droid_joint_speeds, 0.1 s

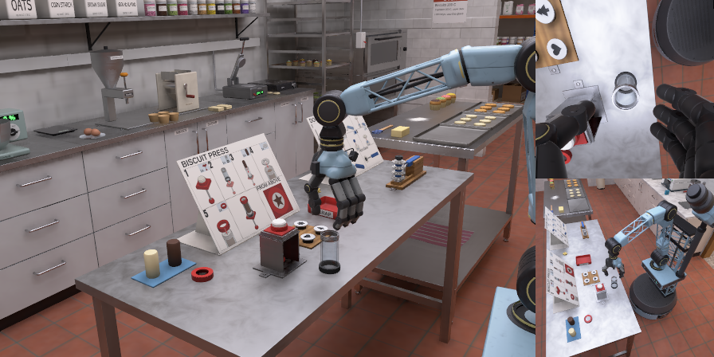R joints 0 3 8 106 -1 71 -150, 579 73 162, 1 0 -100, -93 37 -1, 80, tips 0 -53 176, 30 50 178, 0 50 178, -30 50 178. Torso joints 230. Base. Camera 124 1245 661, 46 -84 -30, -88 -47 -3

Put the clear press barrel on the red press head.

[0.10, 0.01, 0.10, 0.02, -0.01, -0.03, 0.01, 0.48, 0.000, 0.000, 0.000, 0.000, 0.000, 0.000, 0.000, 0.000, 0.000, 0.000, 0.000, 0.000, 0.002, 0.000, 0.000, 0.00]
